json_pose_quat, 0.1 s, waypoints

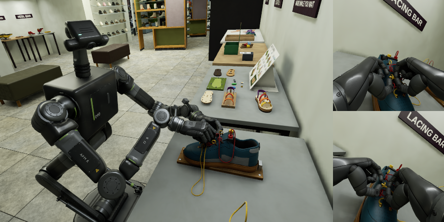R 598 4 103, 56 10 -82, 83 -6 56, 0, tips 18 39 106, 19 52 108, 6 45 62, -10 42 56, -22 42 51. L 598 27 105, 20 -91 -35, -94 -8 -34, 4, tips 18 -33 107, 18 -61 108, 6 -43 74, -10 -40 66, -21 -39 59. Base. Camera 668 -660 607, -31 82 -47, 94 32 -6
{"right": {"position": [0.598, 0.004, 0.103], "rotation": [0.166, 0.685, 0.664, 0.247], "gripper": 0.000, "thumb": [0.018, 0.039, 0.106], "index": [0.019, 0.052, 0.108], "middle": [0.006, 0.045, 0.062], "ring": [-0.010, 0.042, 0.056], "little": [-0.022, 0.042, 0.051]}, "left": {"position": [0.598, 0.027, 0.105], "rotation": [0.268, 0.533, -0.625, 0.503], "gripper": 0.004, "thumb": [0.018, -0.033, 0.107], "index": [0.018, -0.061, 0.108], "middle": [0.006, -0.043, 0.074], "ring": [-0.010, -0.040, 0.066], "little": [-0.021, -0.039, 0.059]}, "base": [0.000, 0.000, 0.000]}

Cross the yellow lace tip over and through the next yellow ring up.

{"right": {"position": [0.600, 0.011, 0.105], "rotation": [0.172, 0.659, 0.692, 0.241], "thumb": [0.018, 0.045, 0.103], "index": [0.020, 0.046, 0.104], "middle": [0.006, 0.044, 0.063], "ring": [-0.011, 0.042, 0.056], "little": [-0.021, 0.041, 0.051]}, "left": {"position": [0.598, 0.023, 0.105], "rotation": [0.268, 0.537, -0.625, 0.500], "gripper": 0.003, "middle": [0.006, -0.043, 0.075], "little": [-0.021, -0.039, 0.060]}}
